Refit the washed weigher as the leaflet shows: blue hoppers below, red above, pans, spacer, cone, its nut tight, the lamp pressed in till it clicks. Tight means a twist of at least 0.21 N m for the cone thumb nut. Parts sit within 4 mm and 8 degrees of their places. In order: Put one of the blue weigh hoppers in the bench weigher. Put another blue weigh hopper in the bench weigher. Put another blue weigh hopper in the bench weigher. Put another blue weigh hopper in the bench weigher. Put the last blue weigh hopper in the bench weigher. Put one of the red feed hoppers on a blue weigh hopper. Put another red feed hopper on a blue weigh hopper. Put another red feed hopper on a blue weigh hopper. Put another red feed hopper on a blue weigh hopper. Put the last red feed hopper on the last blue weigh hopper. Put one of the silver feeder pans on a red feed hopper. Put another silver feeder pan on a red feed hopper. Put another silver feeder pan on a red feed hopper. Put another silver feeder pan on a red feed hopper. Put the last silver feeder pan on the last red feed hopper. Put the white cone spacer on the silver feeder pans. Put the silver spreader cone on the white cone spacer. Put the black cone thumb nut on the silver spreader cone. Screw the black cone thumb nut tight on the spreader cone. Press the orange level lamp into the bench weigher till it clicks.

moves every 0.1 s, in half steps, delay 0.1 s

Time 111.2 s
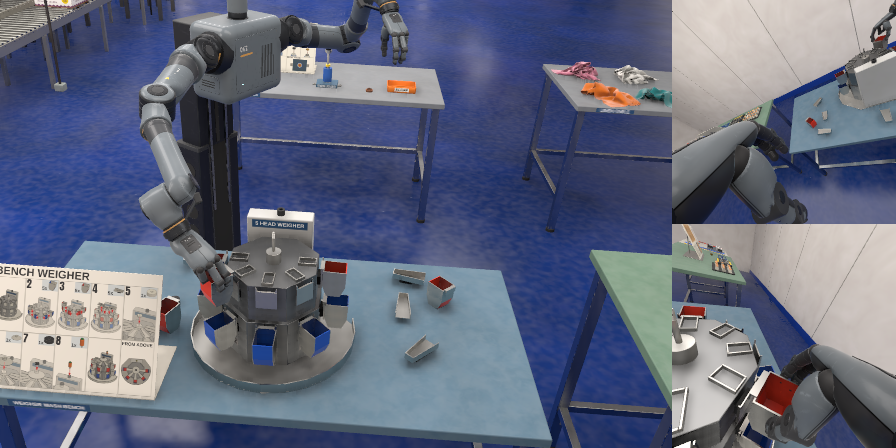C531 R438722549522596520567500426047t516514624i526577625m506577625r486543556e389649638 L553643760500600500454500589069t517496624i527411625m506411625r487460567e517651847

hold
R508510508498500496500
R514518514498500494500
R510522512
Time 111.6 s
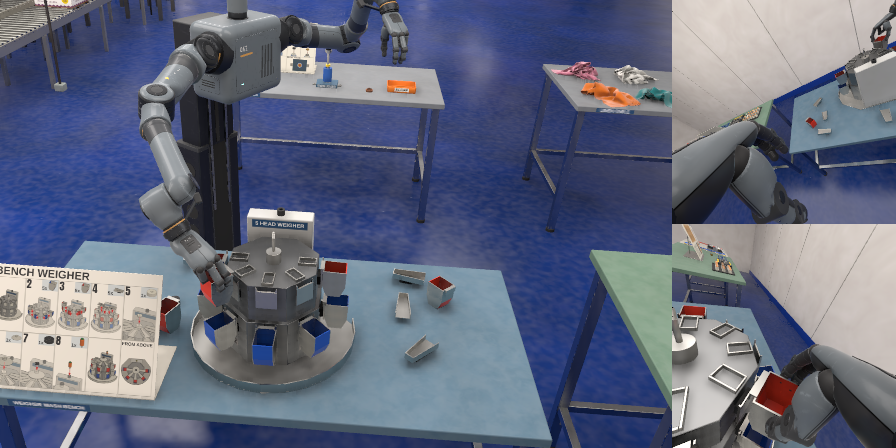C531 R438723549523596519567499426047t516514624i526577625m506577625r486543556e388649638 L553643760500600500454500589069t517496624i527411625m506411625r487460567e517651847

R508520506
R504522502
R502522502
R500520502
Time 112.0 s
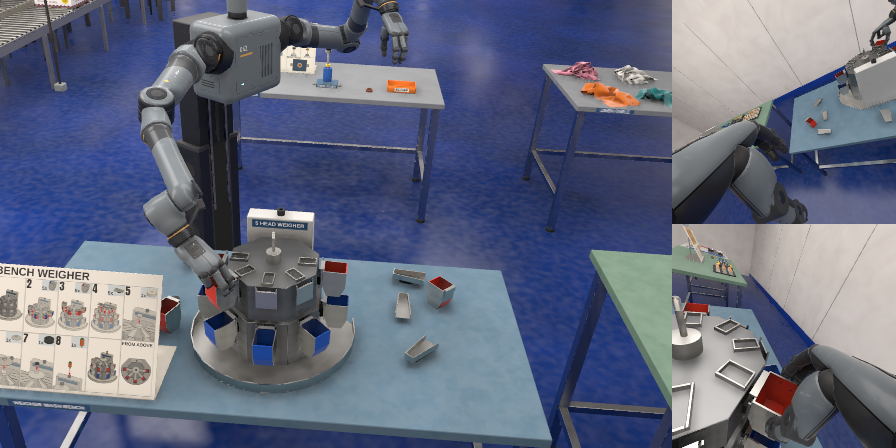C531 R440728551524595519567498426047t516514624i526577625m506577625r486543556e388652638 L553643760500600500454500589069t517496624i527411625m506411625r487460567e517651847

R500516500
R500510500
hold
hold
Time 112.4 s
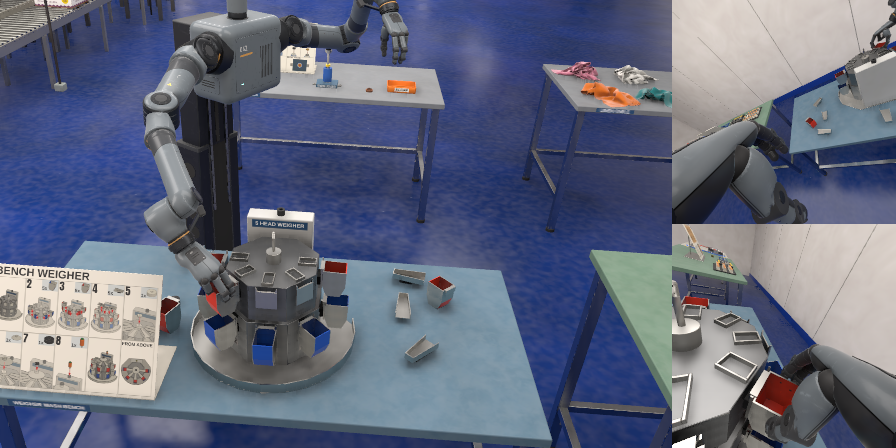C531 R440731551524595519567498426047t516514623i526577625m506577625r486543556e391654638 L553643760500600500454500589069t517496624i527411625m506411625r487460567e517651847

Rt502516498i500492499m500492498
R500496500t501505500i500497500m500497500
R498490500t500499500i500501500m500501500
R498482500t500499500
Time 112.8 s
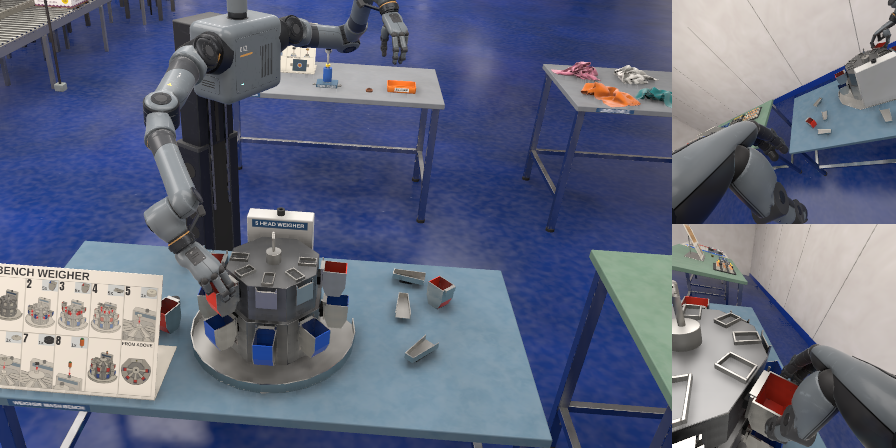C531 R440731551524595519567498426047t517514624i526578625m506577625r486543556e391654638 L553643760500600500454500589069t517496624i527411625m506411625r487460567e517651847

R496470498t500499500i500502500m500502500
R490456498t500498500i500503500m500502500e476464499
R474442507498496502500t500495500i501506500m500506500r500499502
R455438525496492506500t500491500i501510500m500510500r500499505
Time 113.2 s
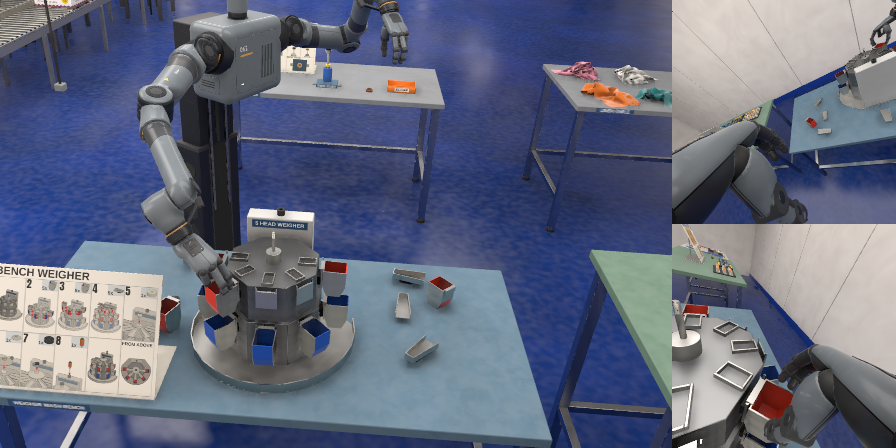C531 R439724551524595518567497426053t517511624i527581625m506580625r486543556e387650638 L553643760500600500454500589069t517496624i527411625m506411625r487460567e517651847

R443458549494488508500t500493500i501508500r500499505
R436482564494486508500m500505499r500499505
R432512566494484508500t500499500r500499505
R431532556492484508500r500499504
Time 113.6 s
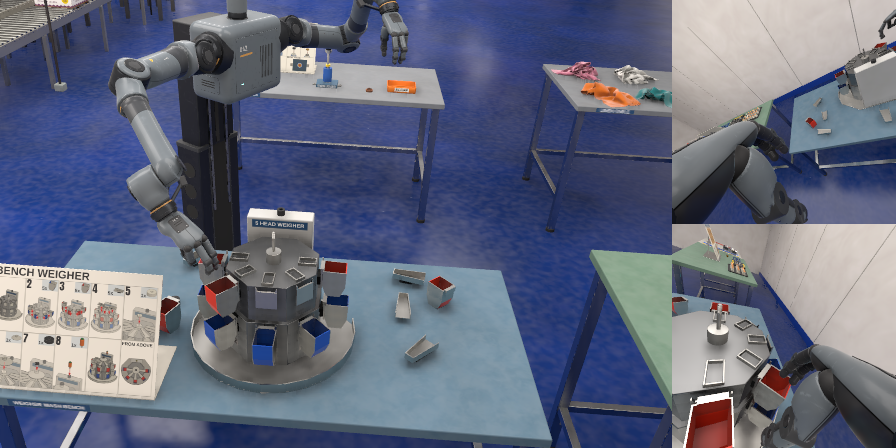C531 R426717561516598515574498432069t516504624i527589625m506589625r487542562e371634642 L552643761500600500454500589069t517496624i527411625m506411625r487460567e517651847

R427548544492484510500r500499504
R423556532492482510500
R429564528492482508500
R435574528492484508500e476538511
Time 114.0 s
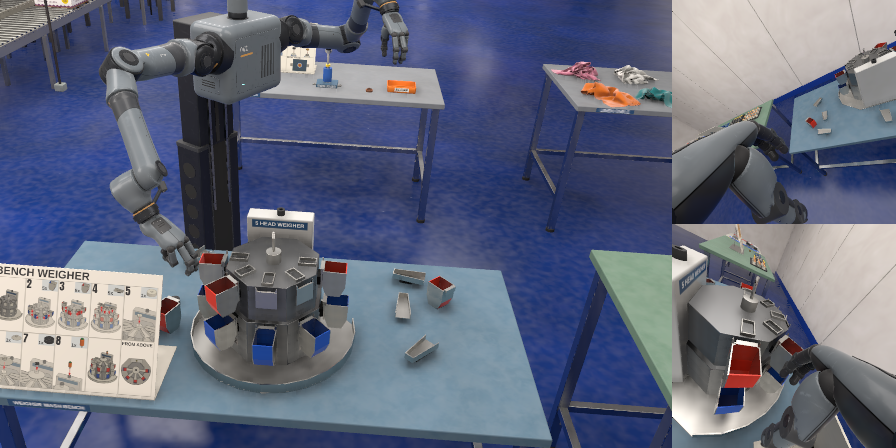C531 R410728570508599509582499442069t516504624i527589625m506589624r487540567e365629646 L553643760500600500454500589069t517496624i527411625m506411625r487460567e517651847

R447582527490484508500e466558515
R457586529490486508500e465570521
R469588527492488506500e471576525
R477586525492490504500e479576526
